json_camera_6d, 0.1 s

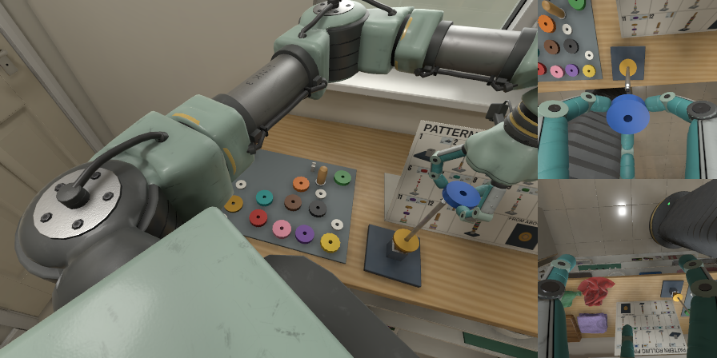R 535 243 101, 0 61 79, -67 -59 45, 142, tips 0 -82 147, 71 41 147, -71 41 147. L 328 31 447, 0 60 80, 98 -15 12, 48, tips 0 33 137, 28 -15 136, -27 -16 136. Base. Head 48 52. Camera 695, 0 -61 -79
{"right": {"position": [0.535, 0.243, 0.101], "rotation": [-0.745, 0.531, -0.404, -0.667, -0.591, 0.453], "gripper": 0.142, "thumb": [0.000, -0.082, 0.147], "index": [0.071, 0.041, 0.147], "middle": [-0.071, 0.041, 0.147]}, "left": {"position": [0.328, 0.031, 0.447], "rotation": [-0.190, -0.782, 0.593, 0.982, -0.151, 0.116], "gripper": 0.048, "thumb": [0.000, 0.033, 0.137], "index": [0.028, -0.015, 0.136], "middle": [-0.027, -0.016, 0.136]}, "base": [0.000, 0.000, 0.000], "head": [0.839, 0.916]}

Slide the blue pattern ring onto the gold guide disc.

{"right": {"position": [0.535, 0.243, 0.101], "rotation": [-0.745, 0.532, -0.403, -0.667, -0.591, 0.454], "gripper": 0.142, "thumb": [0.000, -0.082, 0.147], "index": [0.071, 0.041, 0.147], "middle": [-0.071, 0.041, 0.147]}, "left": {"position": [0.330, 0.030, 0.452], "rotation": [-0.191, -0.782, 0.594, 0.982, -0.151, 0.116], "gripper": 0.034, "thumb": [0.000, 0.029, 0.135], "index": [0.022, -0.012, 0.134], "middle": [-0.022, -0.013, 0.133]}, "base": [0.000, 0.000, 0.000], "head": [0.839, 0.916]}
